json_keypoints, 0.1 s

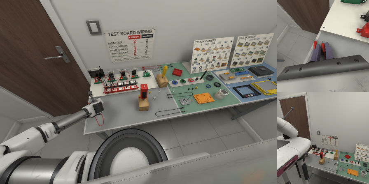R 691 257 15, 63 40 -67, 54 -84 0, 17. Base. Head -11 52. Camera 243 -15 654, 60 -12 -79, -20 -98 0
{"arm": {"points": [615.1, 209.4, 95.6, 680.6, 272.8, 15.4, 700.4, 241.6, 15.5]}, "base": [0.0, 0.0, 0.000], "head": [-0.199, 0.912]}

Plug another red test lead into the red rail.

{"arm": {"points": [616.7, 209.1, 96.2, 686.2, 265.4, 15.5, 696.9, 248.5, 15.5]}, "head": [-0.198, 0.911]}
